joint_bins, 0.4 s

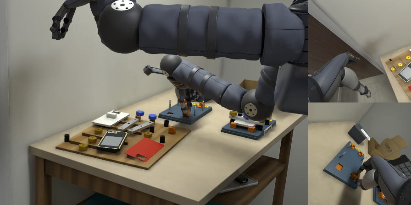R joints 20 15 14 83 -38 -103 70, 451 -530 44, -16 -11 -98, -18 -97 14, 7, tips 15 31 124, 16 61 125, 7 45 62, -10 42 56, -22 42 51. L joints 86 13 -67 86 49 -97 62, 611 -4 358, 0 0 -100, -100 0 0, 96, tips 15 12 123, 21 -106 124, 4 -106 125, -13 -107 122, -28 -104 102. Torso joints 751. Base. Camera 72 1142 578, 28 -92 -29, -95 -30 6

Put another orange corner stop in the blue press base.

127 127 132 130 132 131 129 0 128 128 128 128 128 128 128 128 128 128 128 128 128 128 128 128 128 128 128 128 128 128 255 128 128 128 128 128 128 128 128 128 128 128 128 128 128 128 128 128 128 128
